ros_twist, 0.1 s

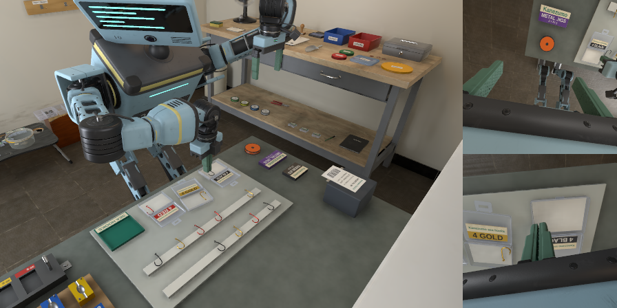R 422 -48 46, 0 0 -100, -15 99 0, 1. L 429 228 316, 0 0 -100, 0 -100 0, 110. Base. Camera 1045 -602 687, -56 60 -57, 72 69 2

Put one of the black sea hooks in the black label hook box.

right_twist: {linear: {x: -0.055, y: 0.012, z: 0.000}, angular: {x: 0.02, y: -0.03, z: 0.05}}
right_gripper: {position: 0.000}
left_twist: {linear: {x: 0.000, y: 0.000, z: 0.000}, angular: {x: 0.00, y: 0.00, z: 0.00}}
left_gripper: {position: 0.110}
cmd_vel: {linear: {x: 0.000, y: 0.000}, angular: {z: 0.00}}
